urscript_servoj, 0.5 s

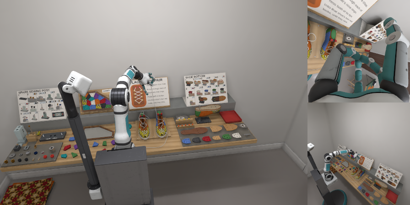R joints 10 6 92 -41 51 128, 648 -227 467, 45 -59 -67, -58 -76 28, 1, tips 0 -7 132, 89 -29 145, 6 6 133, -6 7 133, -89 -29 145. Torso joints 693. Base. Camera -838 -131 1203, 85 -6 -53, -10 -99 -5
servoj([0.1679, 0.1020, 1.6131, -0.7076, 0.8868, 2.2390])
rq_move(253)
set_thumb([0.000, -0.007, 0.132])
set_index([0.089, -0.029, 0.145])
set_middle([0.006, 0.006, 0.133])
set_ring([-0.006, 0.007, 0.133])
set_little([-0.089, -0.029, 0.145])
set_torso([0.693])
set_base([0.000, 0.000, 0.0000])

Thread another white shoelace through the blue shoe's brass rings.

servoj([0.1778, 0.1191, 1.6006, -0.6562, 0.8915, 2.2462])
rq_move(255)
set_thumb([0.000, -0.004, 0.130])
set_index([0.090, -0.029, 0.145])
set_middle([0.002, 0.004, 0.130])
set_ring([-0.002, 0.004, 0.130])
set_little([-0.091, -0.029, 0.144])
set_base([0.000, 0.000, -0.0001])
